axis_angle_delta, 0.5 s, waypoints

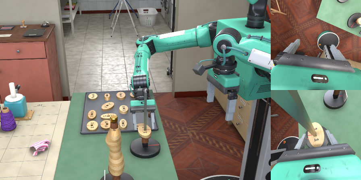R 558 29 935, 10 64 -76, 99 -15 1, 67. L 431 418 1227, 0 0 -100, 0 -100 0, 110. Base. Camera 906 1200 1714, -23 -87 -44, -97 26 -1

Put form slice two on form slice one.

right position: 2.4 -15.0 1.1; rotation: 0.00 0.02 1.00 14.3; gripper: 10.2
left position: 0.0 -0.1 0.1; rotation: 0.98 -0.20 0.03 0.1
base: 0.0 0.0 0.0
